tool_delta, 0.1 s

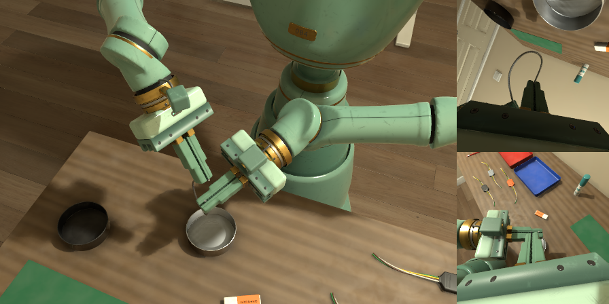R -40 560 408, 43 78 -46, -70 -5 -72, 2. L -33 609 386, -77 23 -59, 63 22 -74, 2. Camera 1560, 0 78 63, 100 0 0

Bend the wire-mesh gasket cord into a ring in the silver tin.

R498499499497482495499 L508494499503511509498
